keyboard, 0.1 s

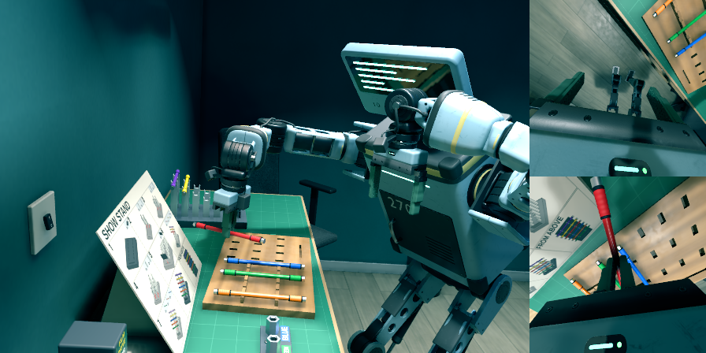R -65 481 1168, -7 100 3, 45 0 89, 9. L 302 311 992, 0 100 0, -53 0 85, 110. Base. Camera 601, 2 27 96, 100 -6 0

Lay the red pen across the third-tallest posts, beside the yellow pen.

R> a10 r5 w22 e4 x9
